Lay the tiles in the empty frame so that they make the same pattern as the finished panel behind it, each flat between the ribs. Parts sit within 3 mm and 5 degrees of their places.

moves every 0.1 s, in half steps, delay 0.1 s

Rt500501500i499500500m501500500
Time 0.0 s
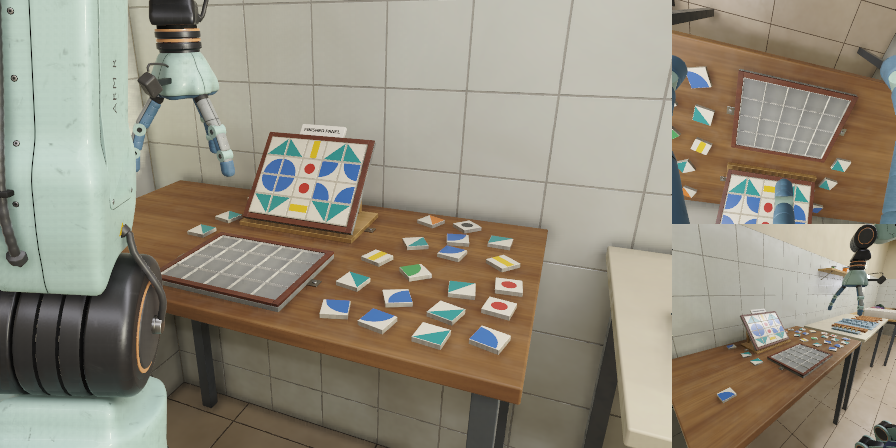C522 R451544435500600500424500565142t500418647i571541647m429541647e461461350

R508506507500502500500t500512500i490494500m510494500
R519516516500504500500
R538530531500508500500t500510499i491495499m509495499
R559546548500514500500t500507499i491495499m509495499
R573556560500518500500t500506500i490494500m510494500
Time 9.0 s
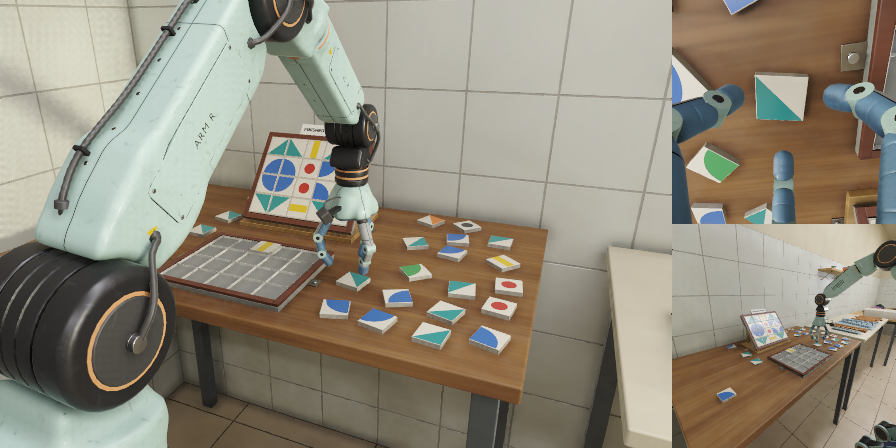C522 R513602466500600500454500589066t500459647i536520647m464520646e482489402

R608500421500510500500
R607502420500510500500
R602506426499510498500
R594510432499510498500
R567518452499506498500
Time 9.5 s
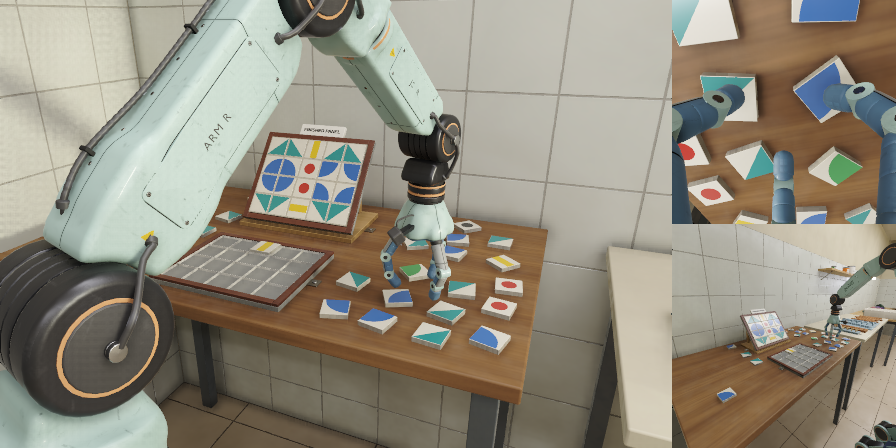C522 R542603445500600500462499593066t500459647i536520647m464520646e494488393

R537522472499504498500
R514514489
hold
hold
hold
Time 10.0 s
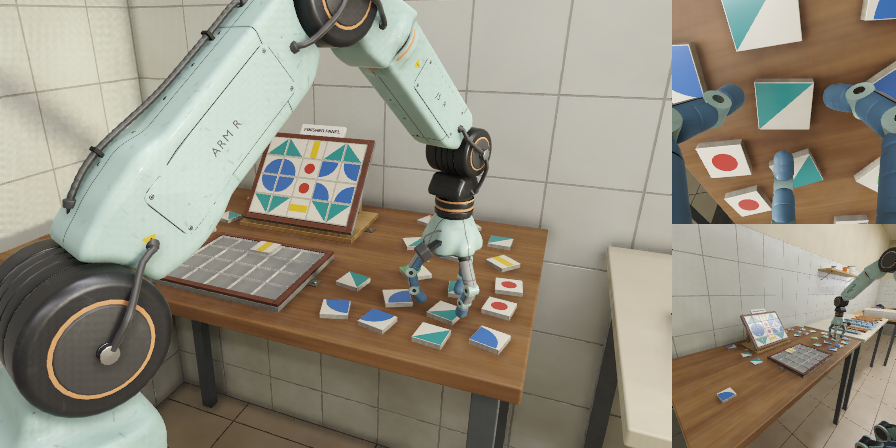C522 R550606439500600500465500593066t500459647i536520647m464520646e499491391

hold
R500518500502500499500
R500534500503500498500
R500532500
R500522500
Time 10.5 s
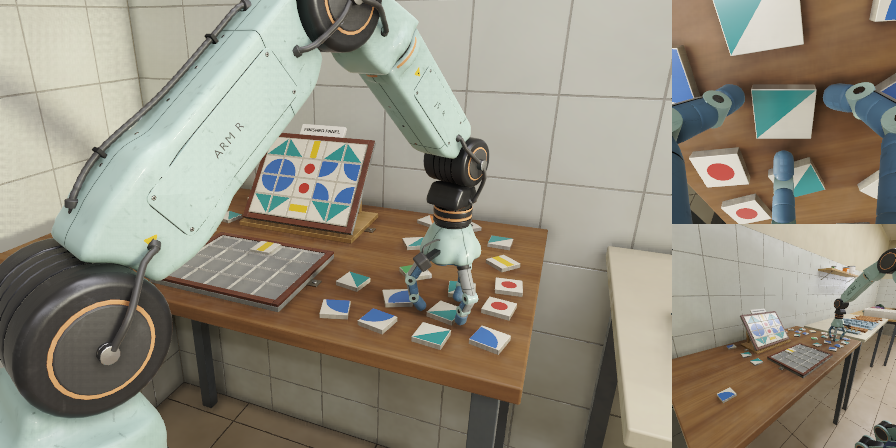C522 R550610439501600501464499593066t500459647i536520647m464520646e500492392

hold
R500510500
hold
Ri500501501
Rt500506500i495498501m505497500
Rt500512500i490495501m510494500
Rt500512500m510494500
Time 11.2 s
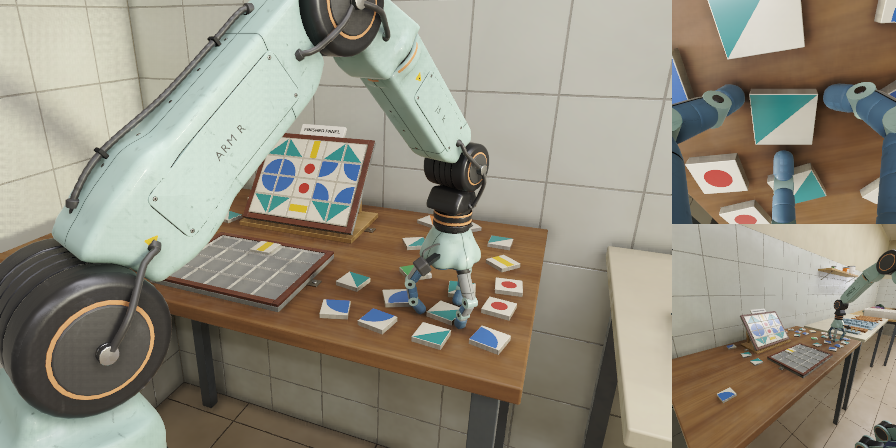C522 R550611439501600501464499593065t500459647i536520646m465520647e501493392

Rt500507500i489494500m506497500
R503510500t500501499i498499499m501500499
Rt500505498i493496498m505497498
Rt500506498i492496498m507496498
Rt500505499
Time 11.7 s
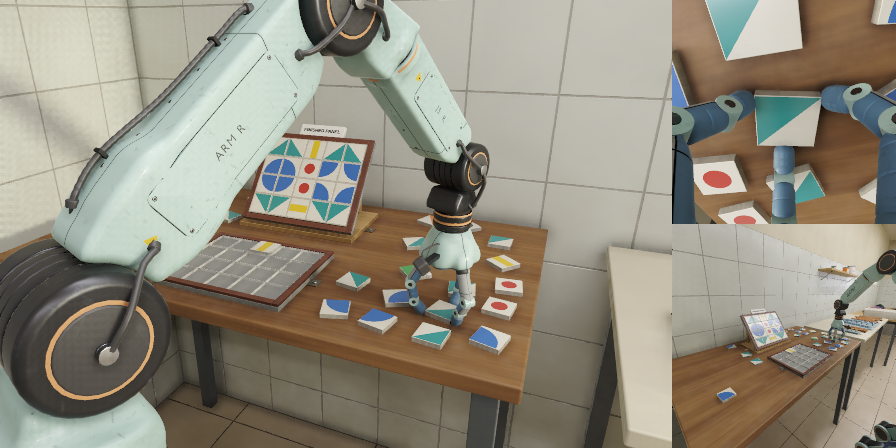C522 R549611439500600501465499594053t500468646i534519646m472516646e501493392

Rm505496498
Ri493496499
hold
R501506502
R501490502
R496472505502504499500
